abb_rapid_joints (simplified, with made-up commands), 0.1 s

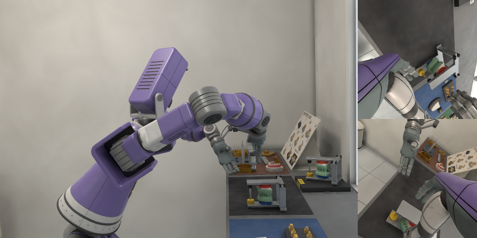R joints 154 18 -120 91 -32 44 135, 494 68 182, 0 -1 -100, 0 100 -1, 66, tips 15 6 125, 21 87 126, 4 87 126, -13 88 122. L joints -46 81 72 125 130 -45 103, 421 220 166, 25 -97 3, -25 -3 97, 86, tips 15 3 125, 21 -97 126, 4 -97 126, -12 -98 122. Torso joints 336. Base. Camera 401 -1424 558, -12 99 -12, 99 11 -6
T_ROB_R: MoveAbsJ [154.4,17.9,-119.9,90.5,-32.5,43.7,135.3], v10, fine, tool0;
T_ROB_R: g_MoveTo 66.2;
T_ROB_R: Set_thumb [14.8,5.8,124.5];
T_ROB_R: Set_index [20.7,87.0,125.5];
T_ROB_R: Set_middle [4.1,87.0,125.7];
T_ROB_R: Set_ring [-13.0,87.6,121.6];
T_ROB_L: MoveAbsJ [-46.4,81.2,71.8,125.4,130.1,-45.2,103.1], v10, fine, tool0;
T_ROB_L: g_MoveTo 85.5;
T_ROB_L: Set_thumb [14.8,3.5,124.7];
T_ROB_L: Set_index [20.6,-97.0,125.9];
T_ROB_L: Set_middle [3.8,-97.0,125.6];
T_ROB_L: Set_ring [-12.2,-97.6,121.7];
Set_torso [336.1];
Set_base [0.0,0.0,0.0];

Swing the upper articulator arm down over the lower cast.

T_ROB_R: MoveAbsJ [156.7,21.4,-118.8,95.5,-34.0,44.3,138.1], v200, fine, tool0;
T_ROB_R: g_MoveTo 66.1;
T_ROB_R: Set_thumb [14.6,5.9,124.5];
T_ROB_R: Set_index [21.1,87.5,125.5];
T_ROB_R: Set_middle [4.1,87.8,125.7];
T_ROB_R: Set_ring [-13.0,88.1,121.5];
T_ROB_L: MoveAbsJ [-46.4,81.2,71.8,125.3,130.1,-45.2,103.2], v10, fine, tool0;
T_ROB_L: g_MoveTo 85.6;
T_ROB_L: Set_thumb [15.0,3.9,124.7];
T_ROB_L: Set_index [20.6,-97.9,125.9];
T_ROB_L: Set_middle [3.8,-97.2,125.7];
T_ROB_L: Set_ring [-12.0,-97.9,121.4];
Set_base [0.0,0.2,0.0];
